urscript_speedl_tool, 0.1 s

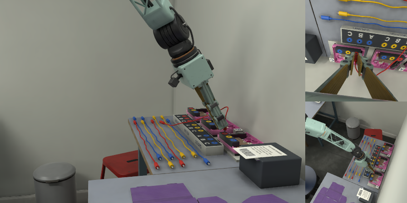R 223 292 1023, 49 87 9, -19 0 98, 10. Base. Camera 385, 0 21 98, 100 0 0

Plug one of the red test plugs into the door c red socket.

speedl(in_tool([0.018, 0.001, 0.036, 0.00, 0.00, 0.00]), a=5)
rq_move(255)
set_base([0.000, 0.000, 0.00])
